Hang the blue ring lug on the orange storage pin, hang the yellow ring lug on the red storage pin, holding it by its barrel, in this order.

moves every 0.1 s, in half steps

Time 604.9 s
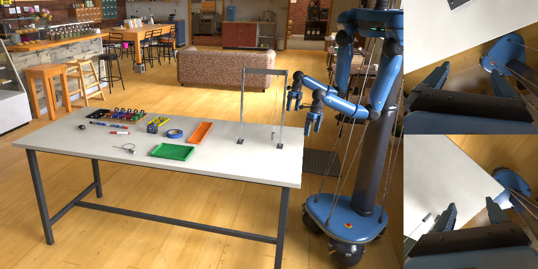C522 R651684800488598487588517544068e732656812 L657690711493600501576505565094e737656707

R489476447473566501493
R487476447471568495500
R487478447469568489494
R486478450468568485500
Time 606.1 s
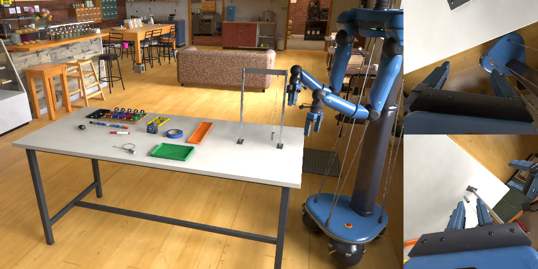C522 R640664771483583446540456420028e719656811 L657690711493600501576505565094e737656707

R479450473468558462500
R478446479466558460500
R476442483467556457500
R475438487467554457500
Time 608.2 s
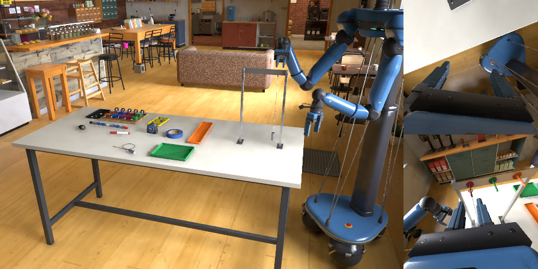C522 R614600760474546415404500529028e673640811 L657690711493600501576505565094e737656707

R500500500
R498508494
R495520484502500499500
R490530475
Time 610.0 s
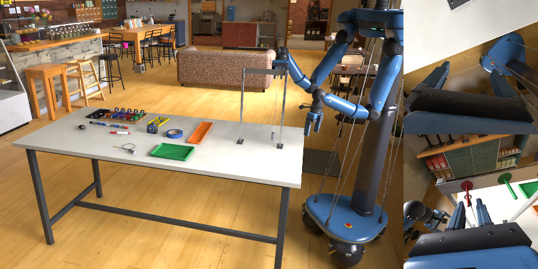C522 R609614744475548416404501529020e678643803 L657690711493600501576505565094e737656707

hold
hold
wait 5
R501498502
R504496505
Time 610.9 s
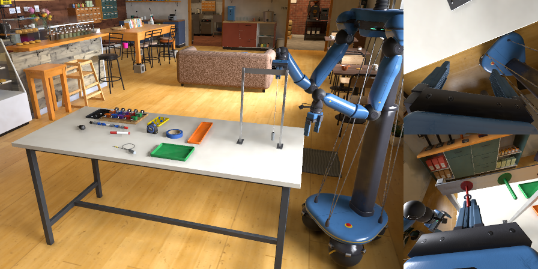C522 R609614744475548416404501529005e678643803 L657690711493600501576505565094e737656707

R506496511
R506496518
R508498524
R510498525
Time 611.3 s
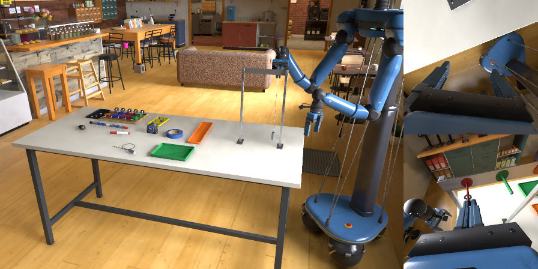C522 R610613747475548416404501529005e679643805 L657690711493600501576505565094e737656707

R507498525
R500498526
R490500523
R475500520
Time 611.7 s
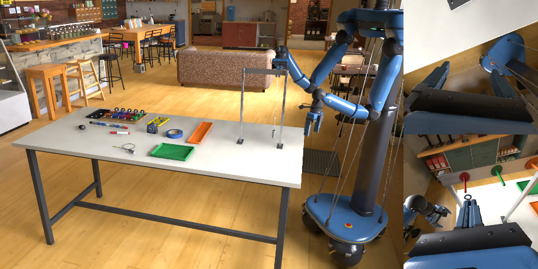C522 R610613753475548416404501529005e679643807 L657690711493600501576505565094e737656707

R460498516
R450498517
R448500515498502501500
R448498515
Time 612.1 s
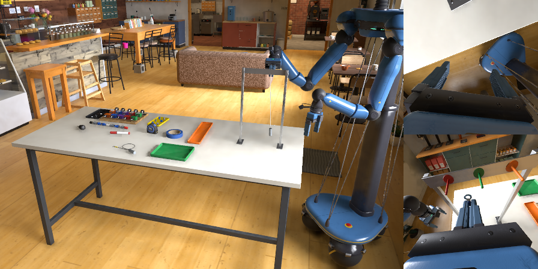C522 R599613756475547415404501529005e673639809 L657690711493600501576505565094e737656707

R448498515500500503500
R450498517
R450498517498500501500
R448498515
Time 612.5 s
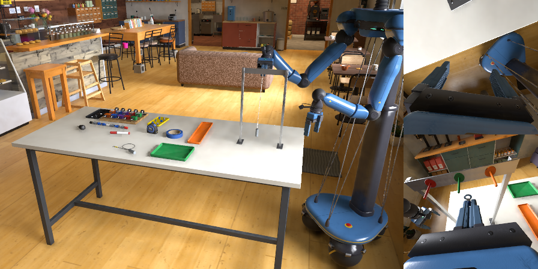C522 R588613760475546415404501528005e666634811 L657690711493600501576505565094e737656707

R448498515498502501500
R454498513
R462498510
R475498504
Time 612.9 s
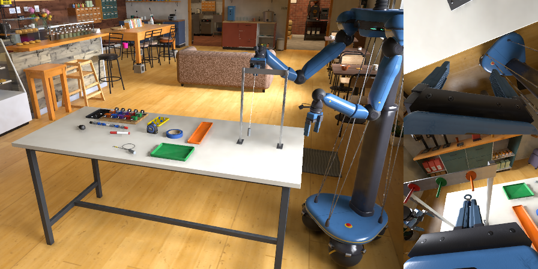C522 R577613762475546415404501529005e660628812 L657690711493600501576505565094e737656707

R487498500
hold
hold
hold
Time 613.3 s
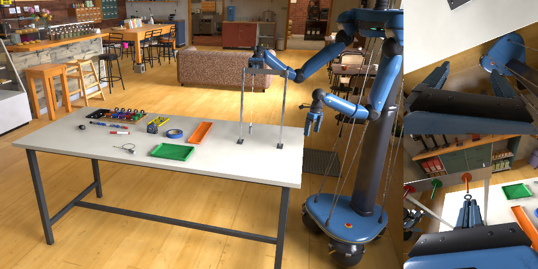C522 R575613762474546415404500529005e659627812 L657690711493600501576505565094e737656707

hold
hold
hold
hold
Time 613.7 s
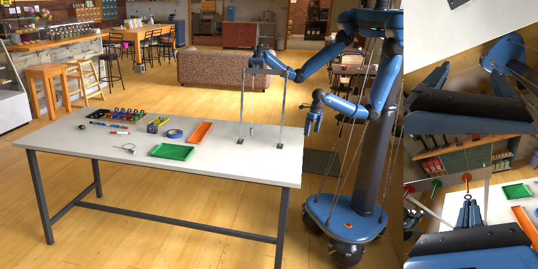C522 R575613762474546415404500529005e659627812 L657690711493600501576505565094e737656707

hold
hold
hold
hold
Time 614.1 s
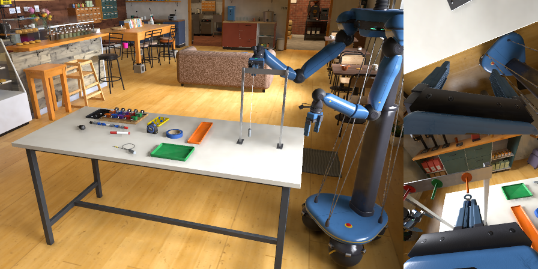C522 R575613762474546415404500529005e659627812 L657690711493600501576505565094e737656707

hold
R499500496
R497500490
R496498485
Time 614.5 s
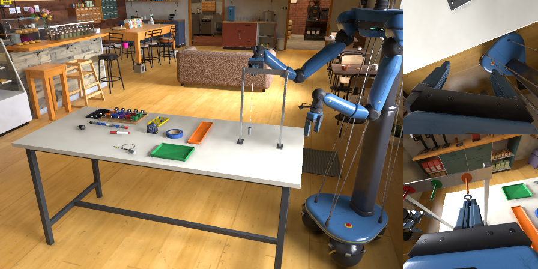C522 R575613761474546415404500529005e659627812 L657690711493600501576505565094e737656707

R495498484
R494498482
R495498481498500501500
R496498478
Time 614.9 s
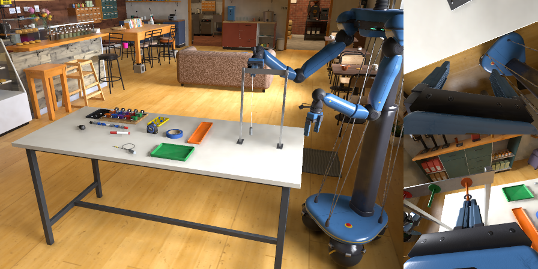C522 R574613757474545415404500529005e658626810 L657690711493600501576505565094e737656707

R495498481
R496498488
R499500496
hold
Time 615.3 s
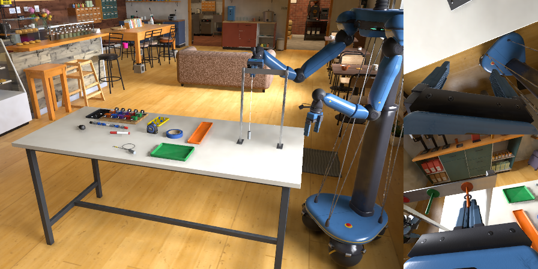C522 R573613754474545415404500529005e658626808 L657690711493600501576505565094e737656707

hold
hold
hold
hold
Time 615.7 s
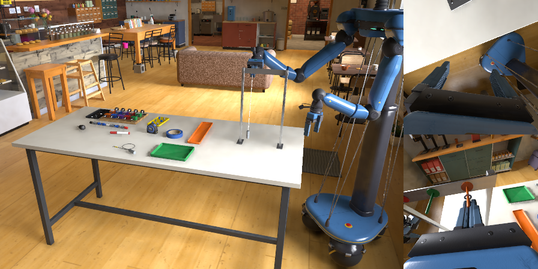C522 R573613754474545415404500529005e658626808 L657690711493600501576505565094e737656707

hold
hold
hold
hold
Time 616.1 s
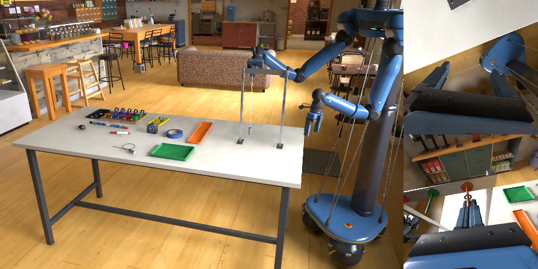C522 R573613754474545415404500529005e658626808 L657690711493600501576505565094e737656707

hold
hold
hold
hold
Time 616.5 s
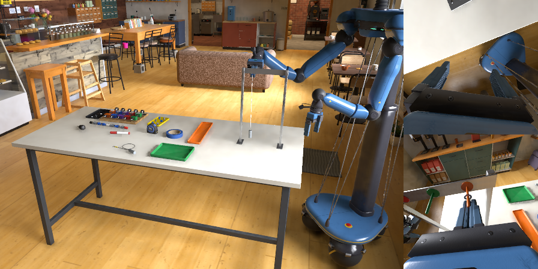C522 R573613754474545415404500529005e658626808 L657690711493600501576505565094e737656707

hold
hold
hold
hold
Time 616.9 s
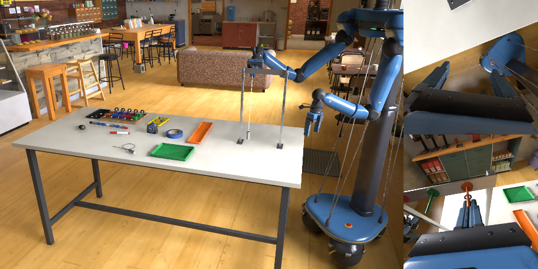C522 R573613754474545415404500529005e658626808 L657690711493600501576505565094e737656707

hold
hold
hold
hold
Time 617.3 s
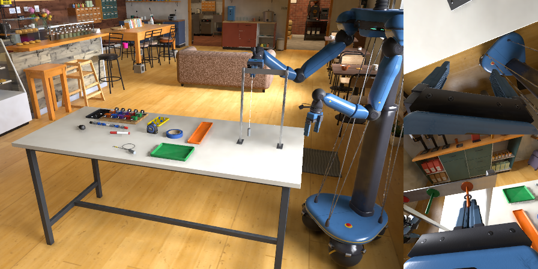C522 R573613754474545415404500529005e658626808 L657690711493600501576505565094e737656707

hold
hold
hold
hold
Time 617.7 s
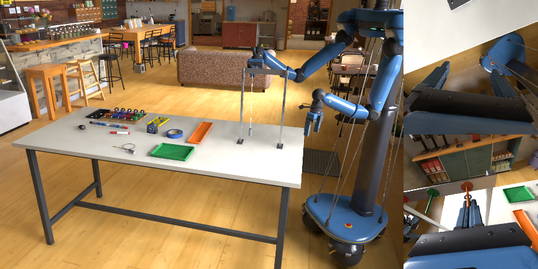C522 R573613754474545415404500529005e658626808 L657690711493600501576505565094e737656707

hold
hold
hold
hold
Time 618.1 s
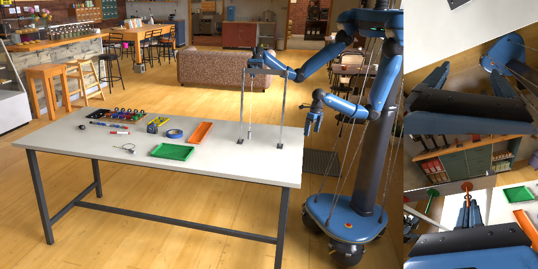C522 R573613754474545415404500529005e658626808 L657690711493600501576505565094e737656707

hold
hold
hold
hold
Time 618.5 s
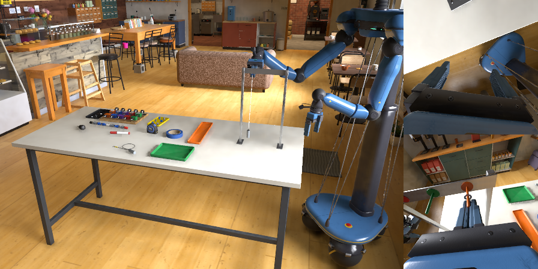C522 R573613754474545415404500529005e658626808 L657690711493600501576505565094e737656707

hold
hold
hold
hold
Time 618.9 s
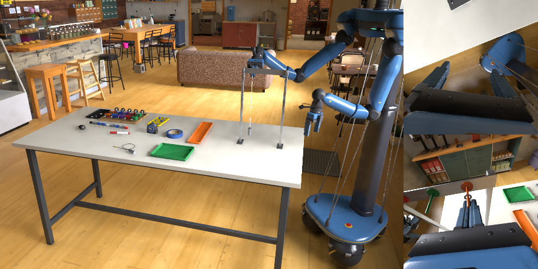C522 R573613754474545415404500529005e658626808 L657690711493600501576505565094e737656707

hold
hold
hold
hold
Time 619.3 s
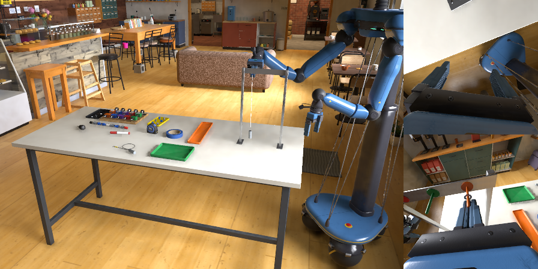C522 R573613754474545415404500529005e658626808 L657690711493600501576505565094e737656707

hold
hold
hold
hold
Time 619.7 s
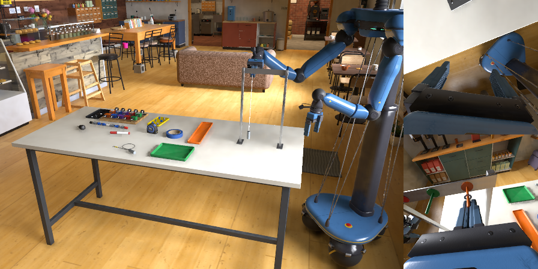C522 R573613754474545415404500529005e658626808 L657690711493600501576505565094e737656707

hold
hold
hold
hold
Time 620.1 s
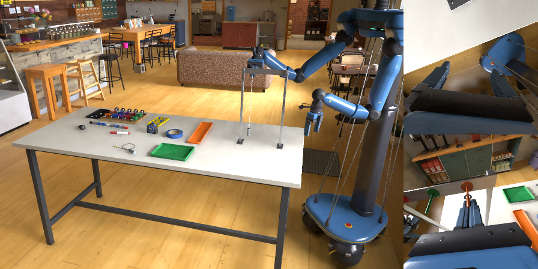C522 R573613754474545415404500529005e658626808 L657690711493600501576505565094e737656707

hold
hold
hold
hold
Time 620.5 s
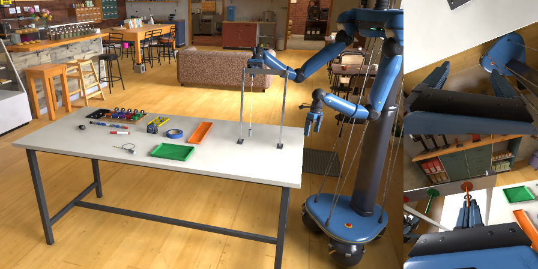C522 R573613754474545415404500529005e658626808 L657690711493600501576505565094e737656707

hold
hold
hold
hold
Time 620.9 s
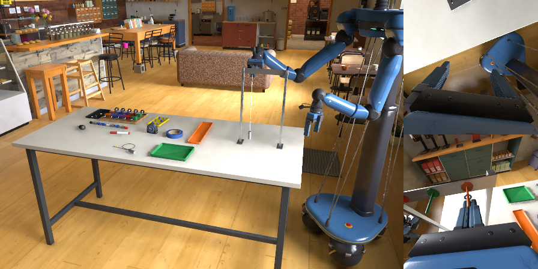C522 R573613754474545415404500529005e658626808 L657690711493600501576505565094e737656707

hold
hold
hold
hold
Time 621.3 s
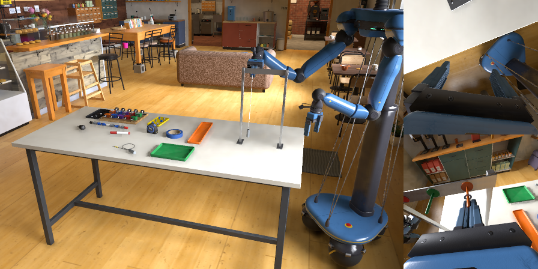C522 R573613754474545415404500529005e658626808 L657690711493600501576505565094e737656707

hold
hold
hold
hold
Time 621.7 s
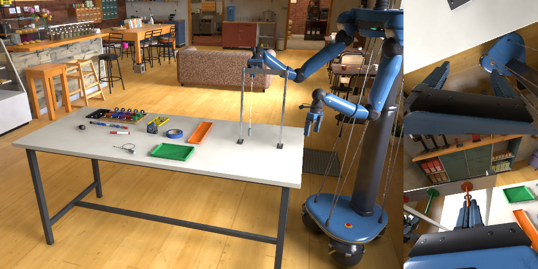C522 R573613754474545415404500529005e658626808 L657690711493600501576505565094e737656707

hold
hold
hold
hold
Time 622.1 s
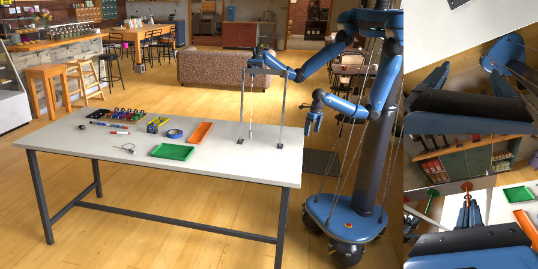C522 R573613754474545415404500529005e658626808 L657690711493600501576505565094e737656707

hold
hold
hold
hold
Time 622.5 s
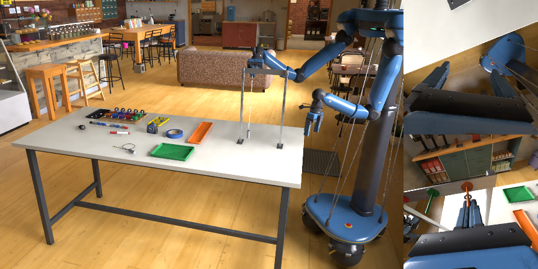C522 R573613754474545415404500529005e658626808 L657690711493600501576505565094e737656707

hold
hold
hold
hold
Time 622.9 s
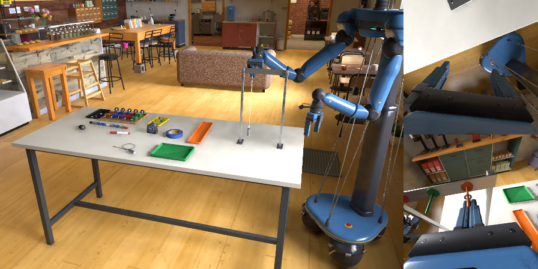C522 R573613754474545415404500529005e658626808 L657690711493600501576505565094e737656707

hold
hold
hold
hold
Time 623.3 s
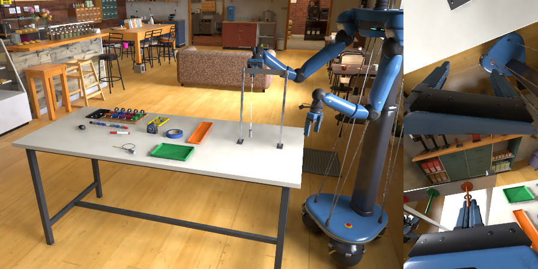C522 R573613754474545415404500529005e658626808 L657690711493600501576505565094e737656707

hold
hold
hold
hold
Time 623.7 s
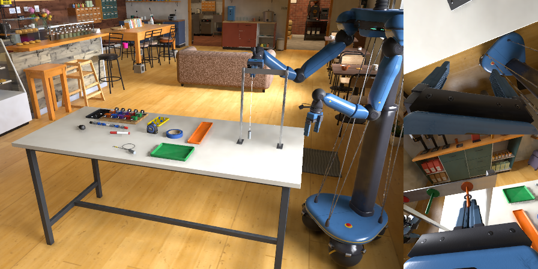C522 R573613754474545415404500529005e658626808 L657690711493600501576505565094e737656707

R503498500500500500521
hold
hold
hold
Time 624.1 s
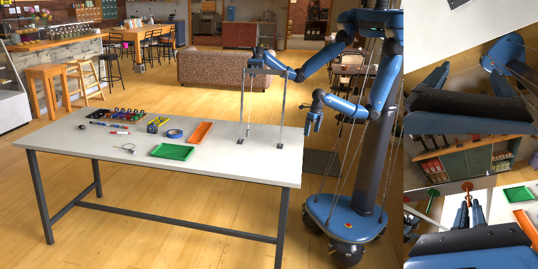C522 R573613754474545415404500529020e658626808 L657690711493600501576505565094e737656707

R500500500
hold
hold
hold
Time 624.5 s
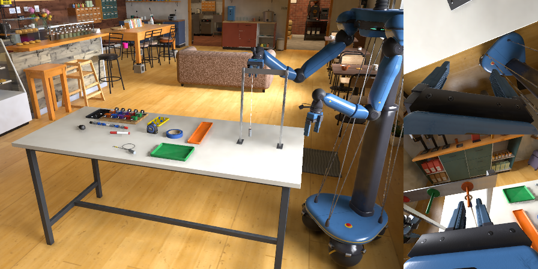C522 R573613754474545415404500529026e658626808 L657690711493600501576505565094e737656707

hold
R502498506
R507500515
R512500531
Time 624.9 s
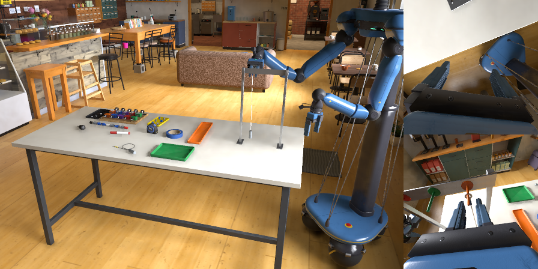C522 R573613755474545415404500529026e658626809 L657690711493600501576505565094e737656707

R514500545
R524506550503502500500
R534518547508506501500
R545532531512510503500
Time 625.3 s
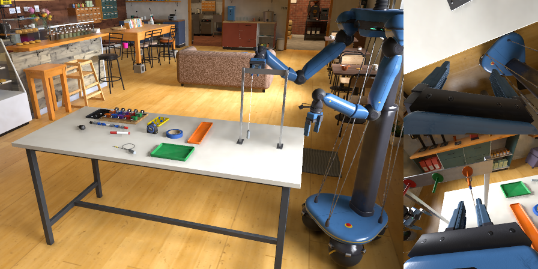C522 R578615766472547417405499531026e662631813 L657690711493600501576505565094e737656707

R554542517515514503500
R561552503520516502500
R567558498521518504500
R572560497522518506500
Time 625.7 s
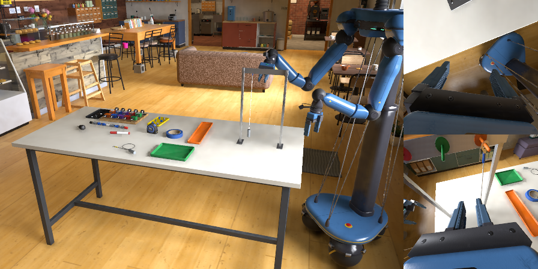C522 R592626768460557428410491542026e678643811 L657690711493600501576505565094e737656707

R576562499522518506500
R578564502520518502500
R579564507517516502497
R579562510517514502497
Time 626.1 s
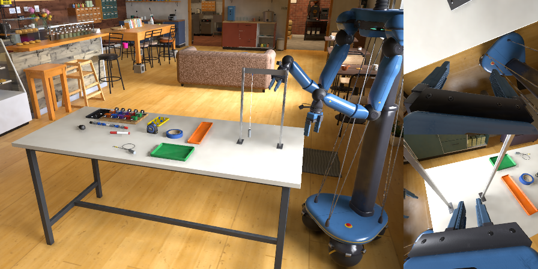C522 R609641769449566444417481552026e700653809 L657690711493600501576505565094e737656707

R581562510515512503497
R581560513512510503500
R581560516512510503500
R580560518512510503500
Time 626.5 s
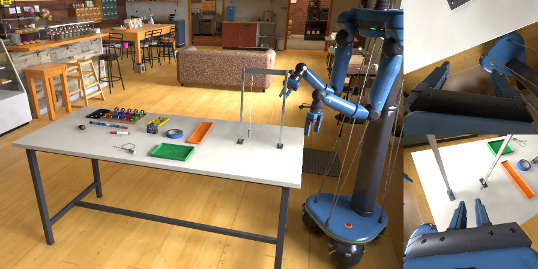C522 R627654772443570456422472557023e726657812 L657690711493600501576505565094e737656707

R582560520511508501500
R583558522508506501500
R582556524507506502500
R582554527508506504500
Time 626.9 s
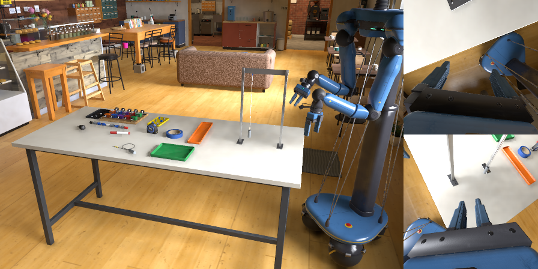C522 R645667777440571465426467559023e753652820 L657690711493600501576505565094e737656707

R581552528508506504500
R574548526505506503500
R562540525502504503500
R546528520501502502500
